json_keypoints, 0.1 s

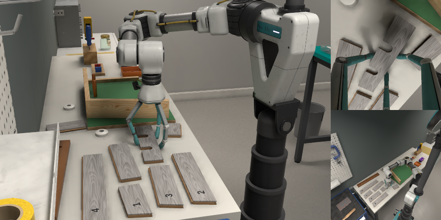R 396 -106 12, 0 0 -100, -98 19 0, 71, tips 0 -45 199, 34 22 199, -34 22 199. Base. Camera 783 961 614, -35 -85 -40, -93 37 1
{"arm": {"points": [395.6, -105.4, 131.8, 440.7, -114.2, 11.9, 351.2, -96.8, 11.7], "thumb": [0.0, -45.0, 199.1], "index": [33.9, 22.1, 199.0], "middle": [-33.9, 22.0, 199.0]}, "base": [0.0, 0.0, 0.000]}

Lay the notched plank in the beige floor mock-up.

{"arm": {"points": [395.7, -106.2, 136.7, 431.2, -113.1, 16.9, 361.0, -99.4, 16.6], "thumb": [0.0, -32.0, 197.1], "index": [23.9, 14.1, 197.0], "middle": [-23.9, 14.0, 197.0]}, "base": [0.1, 0.0, 0.000]}
